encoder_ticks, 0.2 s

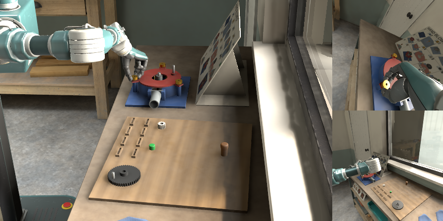R joints 102 30 -108 119 63 -48 54, 455 75 75, -1 1 -100, 67 75 0, 18, tips 15 30 124, 24 63 125, 6 63 125, -10 42 56, -22 42 51. Torso joints 601. Base. Camera 619 -1741 906, -2 88 -47, 100 1 -3
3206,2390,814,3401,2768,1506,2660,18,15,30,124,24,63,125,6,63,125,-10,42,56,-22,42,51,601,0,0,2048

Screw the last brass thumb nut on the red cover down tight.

3184,2329,847,3427,2666,1280,3006,2,16,42,120,22,56,123,6,55,122,-10,43,55,-21,41,51,601,0,0,2048
